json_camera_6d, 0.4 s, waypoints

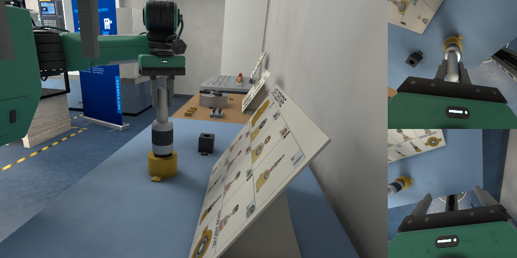R -153 -90 264, -3 95 31, -26 29 -92, 110. L -84 -70 643, -3 94 33, -93 9 -35, 28. Base. Camera 345, 4 -95 -32
{"right": {"position": [-0.153, -0.090, 0.264], "rotation": [0.966, 0.111, -0.234, -0.257, 0.290, -0.922], "gripper": 0.110}, "left": {"position": [-0.084, -0.070, 0.643], "rotation": [0.364, 0.316, -0.876, -0.931, 0.090, -0.354], "gripper": 0.028}, "base": [0.000, 0.000, 0.000]}

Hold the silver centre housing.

{"right": {"position": [-0.153, -0.090, 0.264], "rotation": [0.966, 0.111, -0.234, -0.257, 0.289, -0.922], "gripper": 0.110}, "left": {"position": [-0.084, -0.071, 0.642], "rotation": [-0.453, 0.272, -0.849, -0.891, -0.182, 0.416], "gripper": 0.000}, "base": [0.000, 0.000, 0.000]}
